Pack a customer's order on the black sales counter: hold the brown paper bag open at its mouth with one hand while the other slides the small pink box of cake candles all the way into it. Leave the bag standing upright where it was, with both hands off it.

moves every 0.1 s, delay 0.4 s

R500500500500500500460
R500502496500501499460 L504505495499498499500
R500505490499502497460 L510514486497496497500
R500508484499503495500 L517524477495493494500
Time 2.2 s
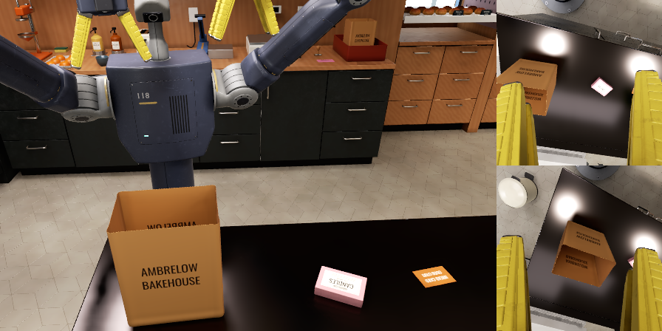C530 R430555452500600500592500539110e352530437 L500548479500600500592500539110e569522518

R500510480499504494500 L521531472493491493500
R499512477498504493460 L522536470492490492500
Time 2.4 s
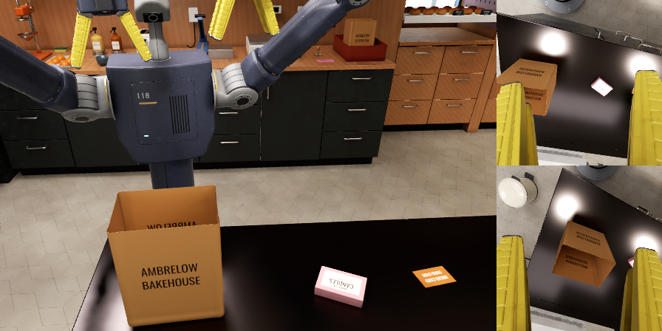C530 R430555452500600500592500539110e352530437 L500548479500600500592500539110e569522518

R500514473498505492460 L522539469492489492500
R500516472498505491465 L521540470492490492500
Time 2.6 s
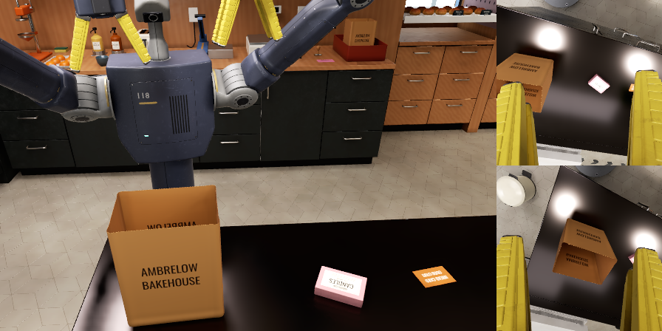C530 R430557448504600499593496537104e350533435 L504553473505600496589498545110e570524517

R500516472498505491500 L521541471492490492500
R500517473498506491500 L520542472492490492500
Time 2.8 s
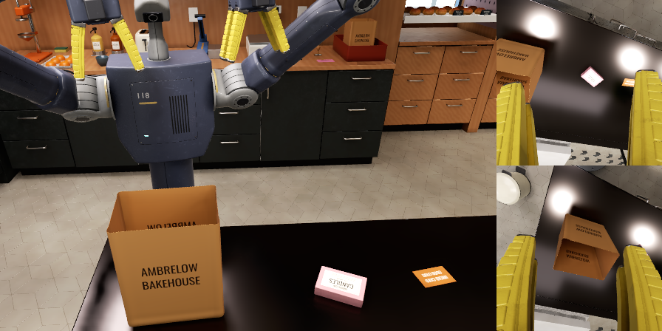C530 R430559445508600498594493535086e349535434 L507559469509599492587496550110e572526516

R500518474498506492500 L519542472492491492500
R501519474498505492500 L519543472492491493500
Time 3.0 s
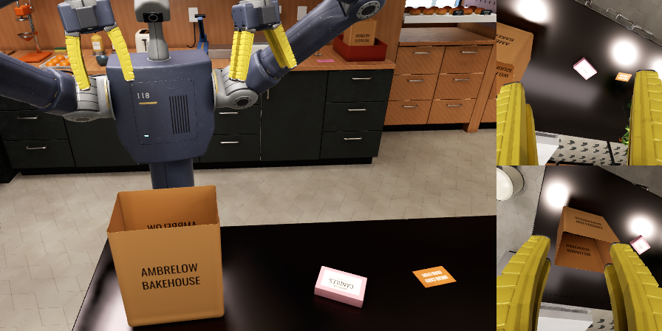C530 R430562439514599497594488531059e346540432 L512567462516598488582494557110e573529514

R501519475498505492500 L519543474493491493500
R501520475498505492500 L518544475493491493500
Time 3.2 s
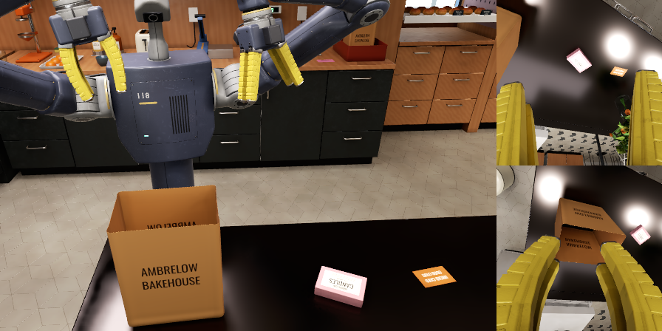C530 R430567431522597494594480527045e341548429 L517579454524595483576492565110e576534509

R501521476498505493500 L517545475493492493500
R502523477498504493500e490530493 L517545475493492493500
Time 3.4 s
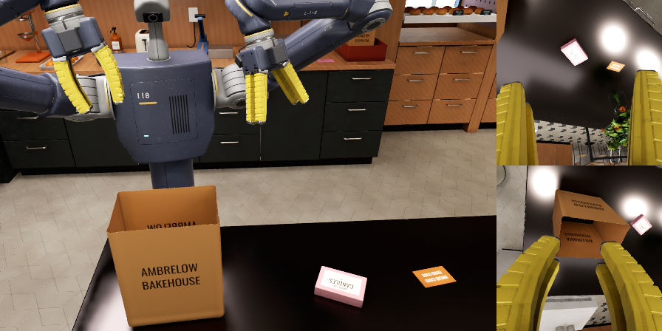C530 R430571426527596492594475523045e338554427 L521588448531593479571492570110e577537505

R502524479498504493500 L517545476493492494500
R501525480498504494500 L516546477494492494500
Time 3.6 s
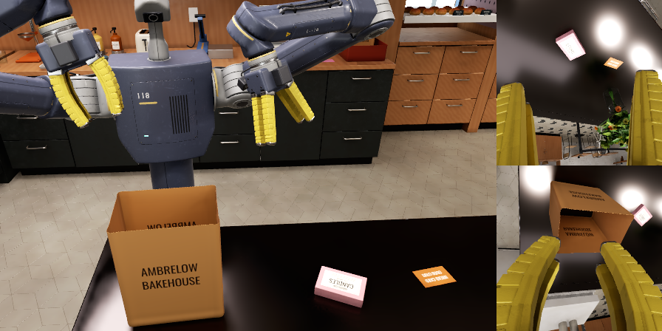C530 R430575420533594489593470520045e335560426 L525598443537590477565492575110e577541501

R502526482498504494500 L516547478494493494500
R503527484499503495500 L516547478494493494500
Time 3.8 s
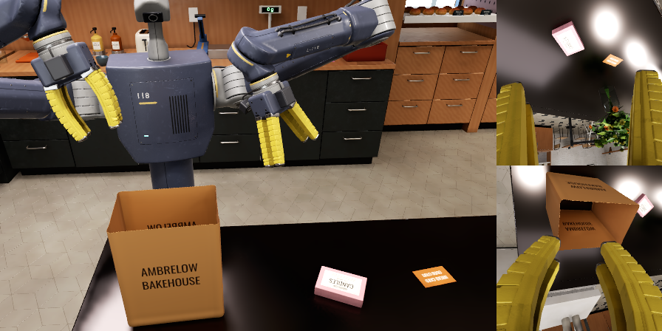C530 R431579416536593487593467518045e334562425 L528605439541588476562493579110e577543498

R503528486499503495500 L516547479494493495500
R503527488499502496500 L517547480495494495500e498531478
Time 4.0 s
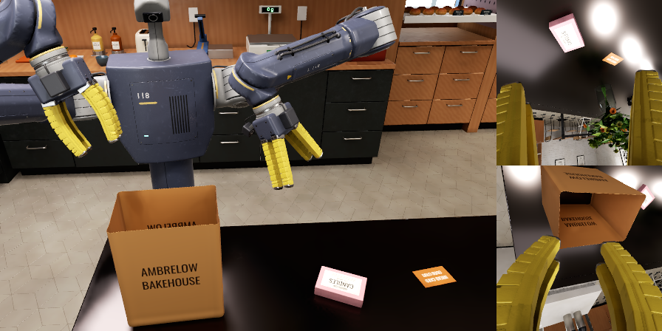C530 R431585411541590484591461515045e331572424 L533618432548584475555494583110e576550491

R502526491499502497500 L517548481495494495500
R503523494 L516548482496495496500
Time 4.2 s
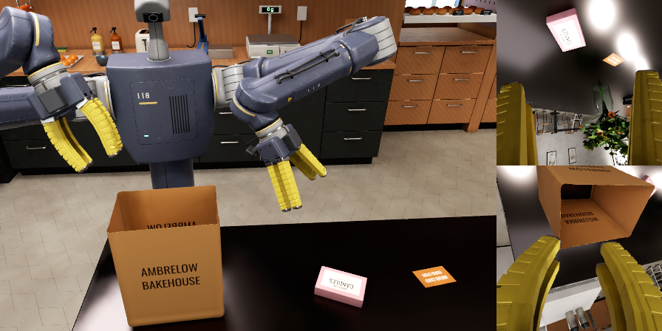C530 R432591407544588483590458513045e329578423 L536628427553581474550495587110e575555485

R503521497500501499500 L515546484496496496500
R503518498 L514542487497497497500
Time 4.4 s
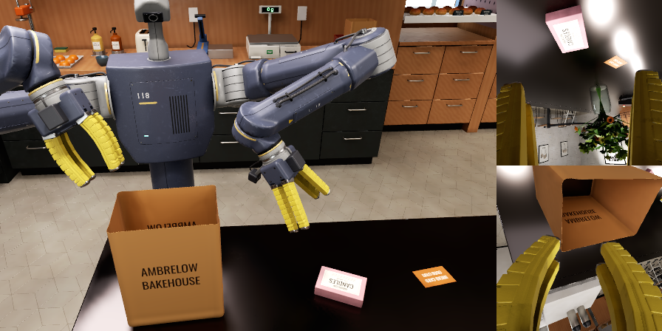C530 R432597404546587481589455512045e327583423 L540638423557578474545497589110e575562480

R502515499500500499500 L512535490498498498500
R501512499 L510527493
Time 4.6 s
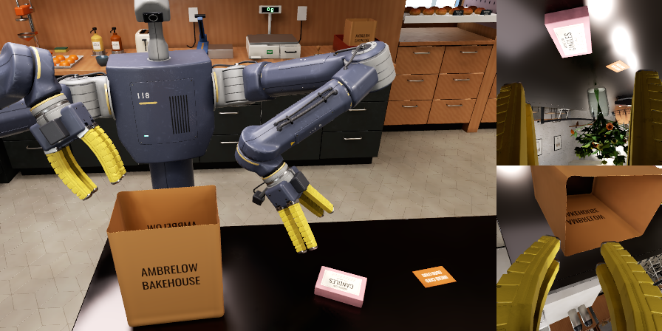C530 R433603403547586480588454511045e327587423 L543648419561575474542498591110e574568476

R501510500 L507520496
R501506500 L504512498499500500500
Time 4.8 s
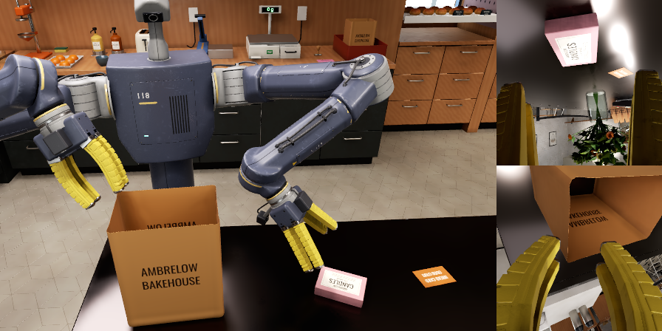C530 R433606403547586480588454511045e327588422 L546656417563573474540499592110e573572474

L502505500
hold
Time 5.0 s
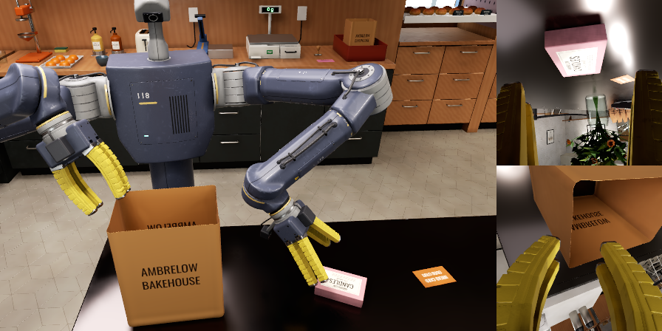C530 R434609402548585480588453511045e326591422 L548664415564572474538499592110e573579471

L500500500
hold
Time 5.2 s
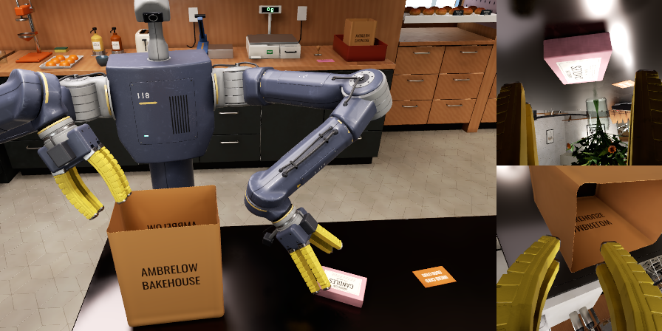C530 R434611402548585480588453511045e326592422 L549667414564572474538500592110e573581471

R500501500 L500501500
R500504500 L501502500e502505500
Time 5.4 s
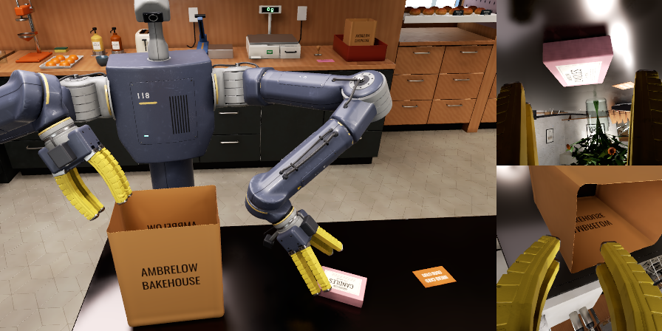C530 R434611402548585480588453511045e326592422 L549667414564572473538500592110e573581471

R500506501 L501504499
R501506501 L502505499
R501506500 L501505500
R501506500 L501505500
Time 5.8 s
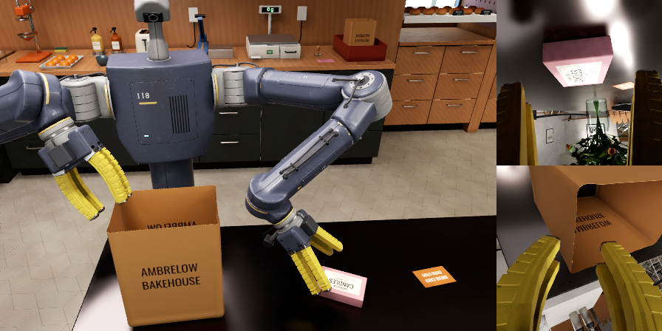C530 R434611402548585480588453511045e326593422 L549668414564572473538500592110e574582471

R500505500 L501504500
R500505500 L501504500
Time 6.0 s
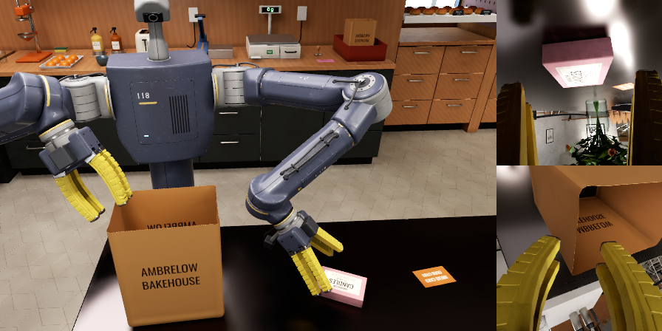C530 R434613403548585480588453511045e326593422 L550668414564572474538500592110e574583471

R500506500 L501504500
R501506500 L501504500
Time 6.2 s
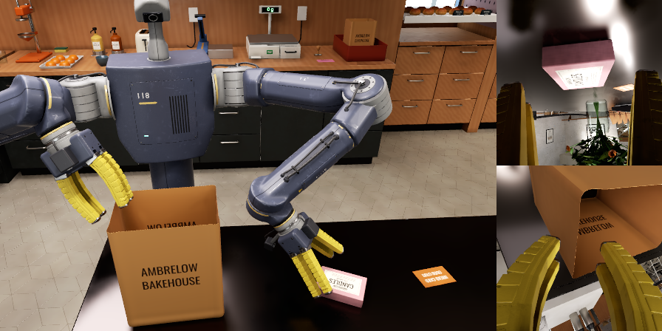C530 R435614403548585480588453511045e326594422 L550670414564572474538500592110e574584471

R501506500 L501504500
R500506501 L501505500
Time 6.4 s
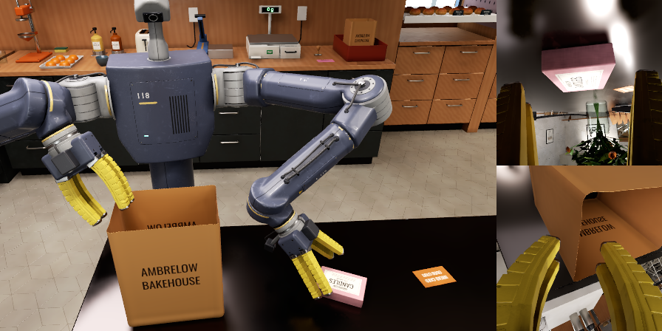C530 R434615403548585480588453511045e326595422 L550670414564572473538500592110e574584471

R500506501 L501505500
R500505500 L500505500
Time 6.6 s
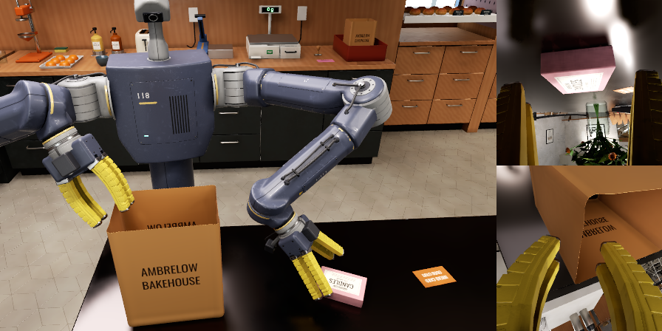C530 R435616403548585480588453511045e326596422 L551671414564572473538500592110e574585471

R500505500 L500504500
R500506500 L500504500
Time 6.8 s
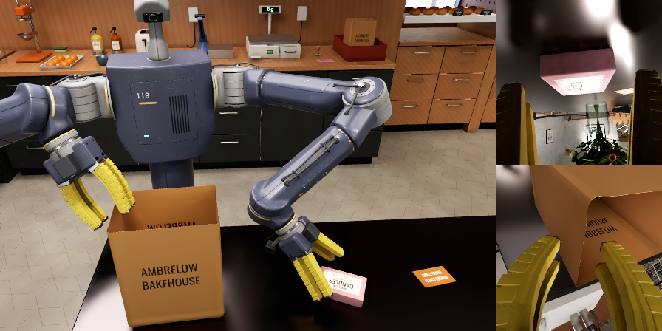C530 R435618403548585480588453511045e325596422 L551672414564572473538500592110e574586471

R500505500 L500504499
R501503500
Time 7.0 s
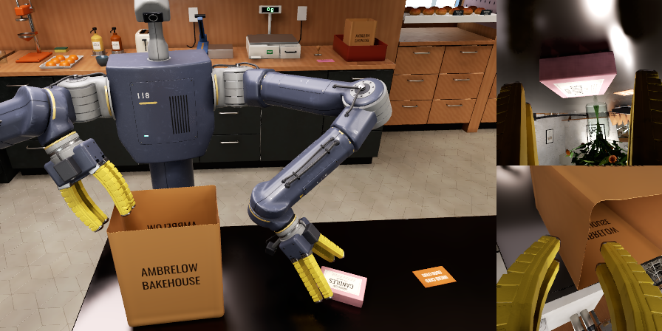C530 R435619403548585480588453511045e325597423 L551673414564572473538500592110e574586471

hold
hold
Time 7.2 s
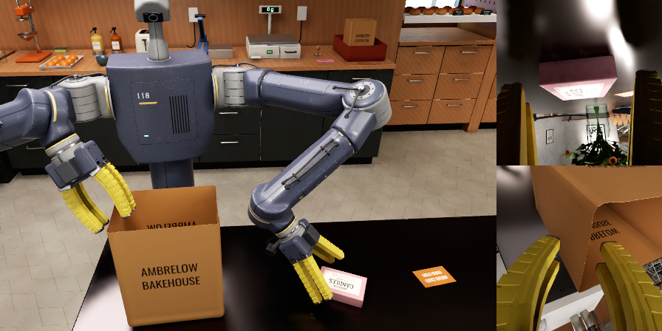C530 R435620403548585480588453511045e325598423 L551674414564572473538500592110e574587471

hold
L501500500500500500460
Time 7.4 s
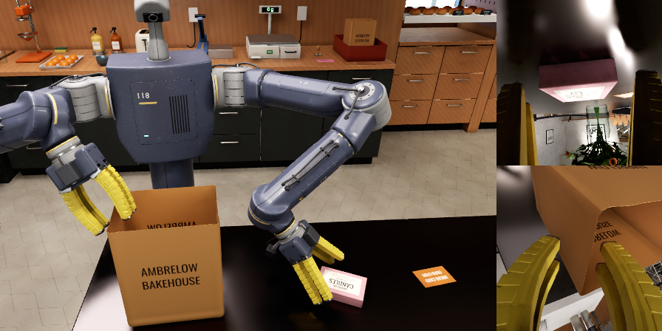C530 R435621403548585480588453511045e325598423 L551675414564572473538500592110e574587470

L501500501500500500460
L500500500500500500460
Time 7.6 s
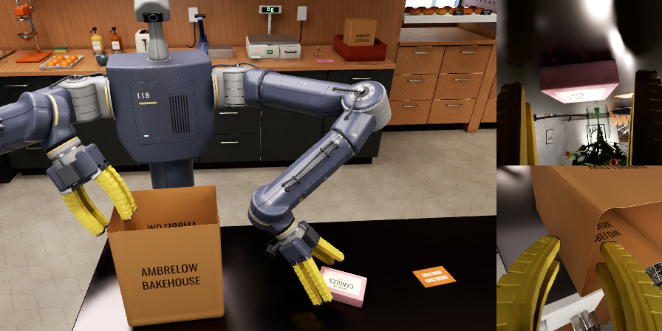C530 R435621403548585480588453511045e325598423 L551675414564572473538500592110e574587470

hold
hold
L500500501500500500466
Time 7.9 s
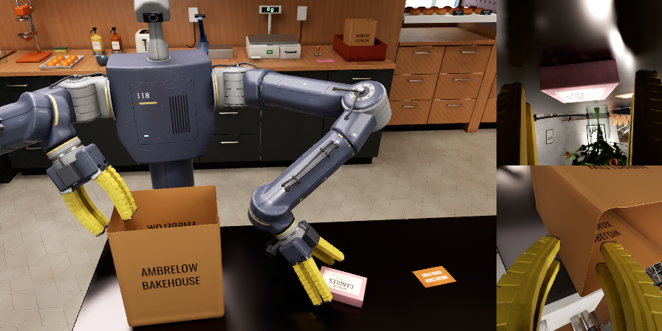C530 R435621403548585480588453511045e325598423 L551675414564572473538500592110e574587470

hold
hold
